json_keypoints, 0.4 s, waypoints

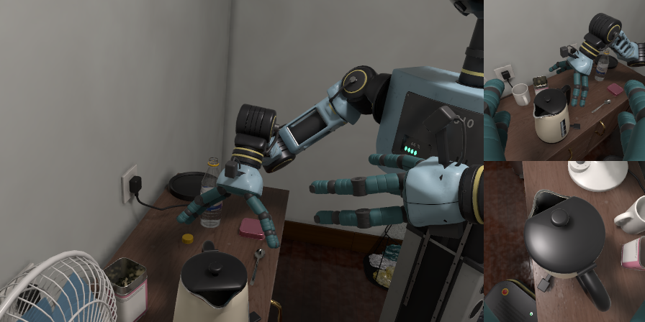R 518 -131 245, 46 34 -82, 59 -80 0, 112, tips 19 -88 118, 19 88 117, -19 88 117, -19 -88 117. L 481 90 449, 15 -92 -35, -99 -17 1, 112, tips 19 66 131, 19 -66 131, -19 -66 131, -19 66 131. Camera 864 367 679, -54 -73 -42, -82 56 8
{"right": {"points": [462.7, -172.2, 343.6, 478.9, -78.2, 245.5, 557.1, -184.2, 245.3], "thumb": [18.6, -87.9, 117.6], "index": [18.6, 88.2, 117.4], "middle": [-18.6, 88.2, 117.4], "ring": [-18.6, -88.2, 117.4]}, "left": {"points": [462.2, 200.4, 491.9, 415.7, 78.6, 450.1, 545.5, 100.6, 448.8], "thumb": [18.6, 66.1, 131.0], "index": [18.6, -66.2, 131.0], "middle": [-18.6, -66.2, 131.0], "ring": [-18.6, 66.2, 131.0]}}

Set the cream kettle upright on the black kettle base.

{"right": {"points": [488.9, -151.6, 298.2, 505.2, -57.7, 199.9, 583.3, -163.7, 199.8], "thumb": [18.6, -82.3, 121.2], "index": [18.6, 81.6, 121.9], "middle": [-18.6, 81.6, 121.9], "ring": [-18.6, -81.6, 121.9]}, "left": {"points": [462.2, 200.5, 491.9, 415.7, 78.8, 450.0, 545.5, 100.8, 448.9]}}
